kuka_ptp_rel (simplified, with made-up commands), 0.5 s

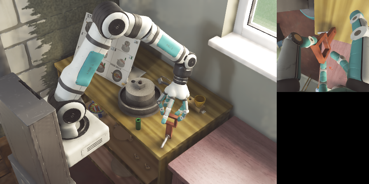R joints 17 26 108 -13 65 42, 453 -175 158, -37 -10 -92, 59 -80 -15, 54, tips 0 -36 146, 91 -30 145, 16 23 143, -23 34 147, -98 -32 141. Torso joints 682. Base. Camera -381 -832 1199, 53 54 -66, 72 -70 0

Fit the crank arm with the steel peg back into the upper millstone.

PTP_REL {A1 -2.86, A2 1.55, A3 -0.19, A4 0.54, A5 0.39, A6 7.18}
GRIP(39.2)
SET_thumb({thumb_x 0.0, thumb_y -0.4, thumb_z 1.1})
SET_index({index_x -0.6, index_y 1.0, index_z -0.2})
SET_ring({ring_x -0.4, ring_y -1.3, ring_z -1.0})
